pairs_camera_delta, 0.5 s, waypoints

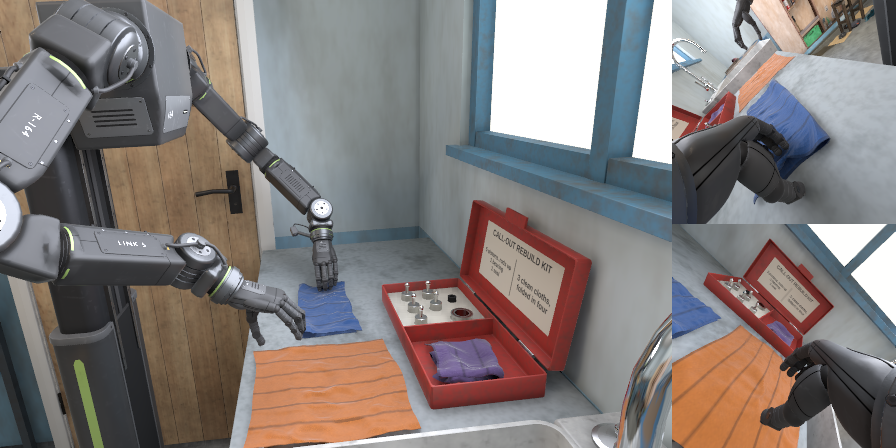R -98 191 771, 25 92 30, 96 -27 2, 53, tips 13 6 105, 18 72 106, 3 73 106, -11 73 103, -23 74 92. L -41 163 1219, 5 97 25, -10 -24 97, 44, tips 12 -10 104, 18 -67 105, 3 -67 105, -11 -67 102, -23 -68 92. Base. Camera 514, -5 -96 -28

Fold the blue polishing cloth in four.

R: grip=-1 thumb thumb_x=+0 thumb_y=+0 thumb_z=+0 index index_x=+0 index_y=+0 index_z=+0 middle middle_x=+0 middle_y=+0 middle_z=+0 ring ring_x=+0 ring_y=+0 ring_z=+0 little little_x=+0 little_y=+0 little_z=+0 | L: position x=+0 y=+6 z=-7 rotation rx=-2.8 ry=+0.3 rz=-0.1 grip=-24 thumb thumb_x=+1 thumb_y=-9 thumb_z=+1 index index_x=+0 index_y=+7 index_z=+0 middle middle_x=+0 middle_y=+5 middle_z=+0 ring ring_x=+0 ring_y=+7 ring_z=+0 little little_x=+0 little_y=+6 little_z=+0 | base forward=+0 left=+0 turn_left=+0.0
